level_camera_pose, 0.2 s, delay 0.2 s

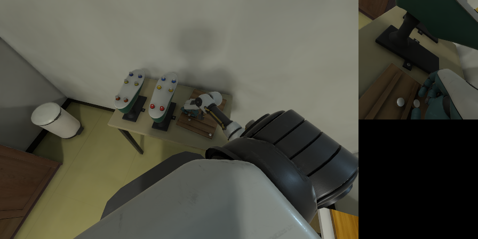R 61 769 456, 0 100 0, -91 0 41, 12, tips 17 28 107, 17 66 108, 7 43 74, -10 40 66, -21 39 60. Base. Head -33 61. Camera 785, 0 88 48, 100 0 0
R515692364500600500409500541012t500500500i500500500m500500500r500500500l500500500 B500500500 E500500

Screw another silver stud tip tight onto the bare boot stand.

R515694364500600501409500541011m500500499l499500499
